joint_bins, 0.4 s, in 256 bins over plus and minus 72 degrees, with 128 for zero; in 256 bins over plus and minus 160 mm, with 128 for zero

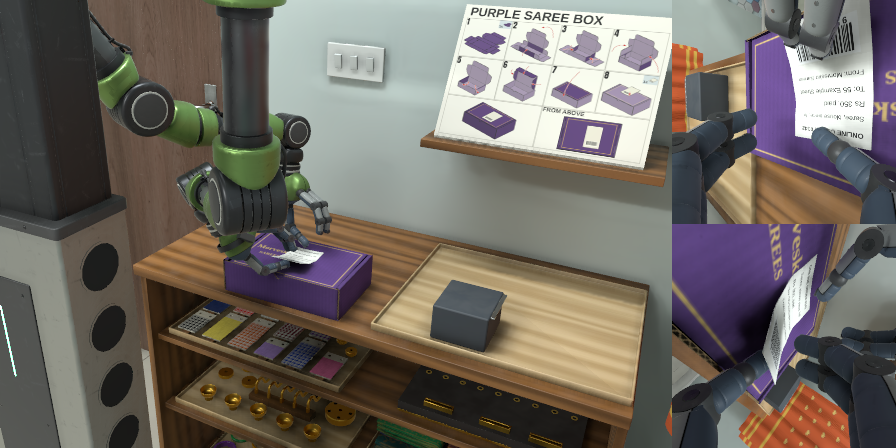R joints -49 -5 85 -23 -97 74, 405 -100 105, 65 -58 -49, 62 3 78, 18, tips 0 -18 145, 12 17 146, -12 17 146. L joints -28 27 53 6 -88 -79, 493 -119 123, -30 -64 -71, 9 72 -69, 46, tips 0 32 146, 12 -31 147, -12 -30 147. Torso joints 763. Base. Camera -649 -695 715, 83 38 -41, 42 -90 3

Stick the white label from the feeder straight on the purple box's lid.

128 128 128 128 128 128 37 128 128 128 128 128 128 128 128 128 124 117 144 128 123 132 93 128 128 128 128 128 128 128 128 128 128 128 128 128
